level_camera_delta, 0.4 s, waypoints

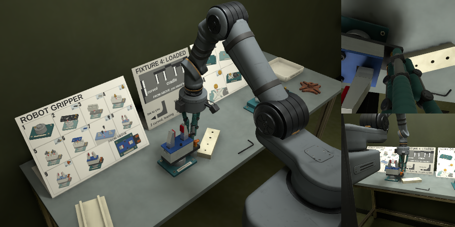R 73 797 941, 0 100 1, -16 -1 99, 17. Base. Camera 884, -1 59 80, 100 1 0

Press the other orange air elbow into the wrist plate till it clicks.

R500503500500500500492 B499500500
